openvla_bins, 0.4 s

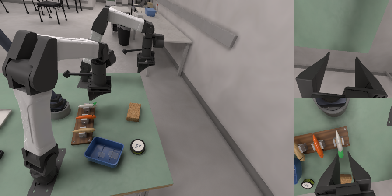R -271 -7 694, -18 72 67, -21 -70 68, 27. L -56 -191 929, -9 77 63, -10 -64 77, 75. Camera 567, 11 -76 -64

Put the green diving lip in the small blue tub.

127 131 129 127 128 129 93 128 128 128 128 128 128 255
